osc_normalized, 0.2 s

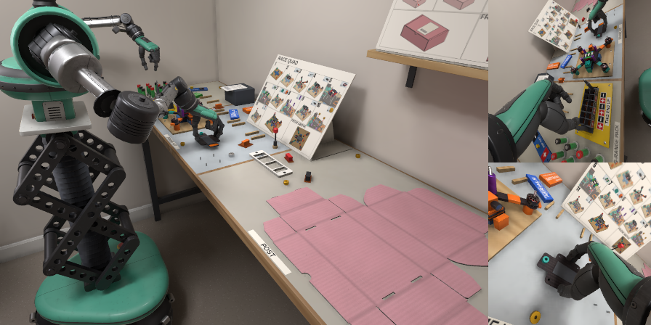R 435 -169 26, 0 0 -100, 100 1 0, 58, tips 15 11 124, 23 83 126, 7 85 125, -11 43 56, -22 42 51. L 382 354 185, 0 0 -100, -63 77 0, 21, tips 15 -22 125, 15 -72 126, 6 -43 74, -10 -40 66, -22 -39 60. Base. Camera 41 -1194 494, 42 78 -47, 88 -47 -1

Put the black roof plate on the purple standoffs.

[0.000, 0.000, 0.014, 0.000, 0.000, 0.000, 0.10, 0.000, 0.000, 0.000, 0.000, 0.000, 0.000, 0.000, 0.000, 0.000, 0.000, 0.000, 0.000, 0.000, 0.000, 0.000, 0.000, 0.000, 0.000, 0.000, 0.000, 0.000, 0.55, 0.000, 0.000, 0.000, 0.000, 0.000, 0.000, 0.000, 0.000, 0.000, 0.000, 0.000, 0.000, 0.000, 0.000, 0.000, 0.000, 0.000, 0.000]
